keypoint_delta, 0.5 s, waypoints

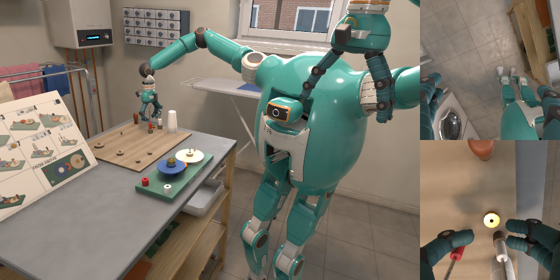R -264 484 1245, 5 100 -4, 49 1 87, 38, tips 0 -28 129, 12 27 131, -12 27 131. L 250 135 483, 0 100 0, -65 0 76, 126, tips 0 75 145, 12 -74 147, -12 -74 147. Base. Camera 540, 2 42 91, 100 -5 0

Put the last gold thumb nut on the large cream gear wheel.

R502544500503499503499499496t500501501i500499499m500499500 L500500500 B500500500
